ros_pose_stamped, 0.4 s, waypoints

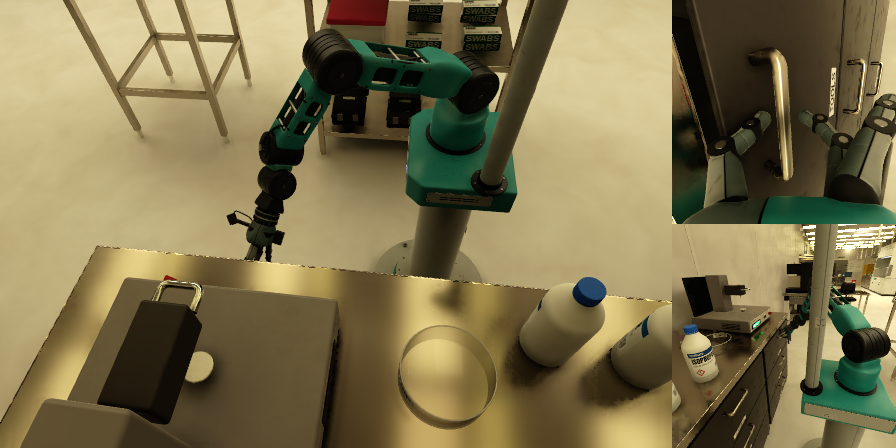R 507 452 178, 26 66 -70, -1 -73 -69, 25, tips 0 -21 122, 19 85 110, 0 19 123, -19 85 110. Camera 177 962 1103, 12 -58 -80, -99 -14 -5
pose: {position: {x: 0.5068, y: 0.4519, z: 0.1780}, orientation: {x: -0.921, y: 0.052, z: -0.121, w: 0.366}}
gripper: {position: 0.0254}
thumb: {thumb_x: 0.0000, thumb_y: -0.0209, thumb_z: 0.1217}
index: {index_x: 0.0193, index_y: 0.0850, index_z: 0.1097}
middle: {middle_x: 0.0000, middle_y: 0.0192, middle_z: 0.1232}
ring: {ring_x: -0.0193, ring_y: 0.0850, ring_z: 0.1097}

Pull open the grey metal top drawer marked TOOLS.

pose: {position: {x: 0.5075, y: 0.4503, z: 0.1789}, orientation: {x: -0.921, y: 0.052, z: -0.121, w: 0.367}}
gripper: {position: 0.0141}
thumb: {thumb_x: 0.0000, thumb_y: -0.0150, thumb_z: 0.1217}
index: {index_x: 0.0193, index_y: 0.0870, index_z: 0.1085}
middle: {middle_x: 0.0000, middle_y: 0.0128, middle_z: 0.1232}
ring: {ring_x: -0.0193, ring_y: 0.0870, ring_z: 0.1085}
